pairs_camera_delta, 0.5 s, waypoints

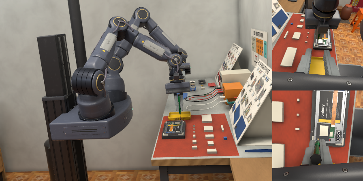R 202 84 1484, 9 99 -5, -99 9 4, 8. L 226 -55 1635, -10 62 -78, -98 7 17, 24. Base. Camera 1286, -10 -97 -22

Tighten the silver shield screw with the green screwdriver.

R: position x=-4 y=+0 z=-2 rotation rx=-5.5 ry=-54.0 rz=-11.9 grip=-8 | L: position x=+0 y=+0 z=+0 | base forward=+0 left=+0 turn_left=+0.0
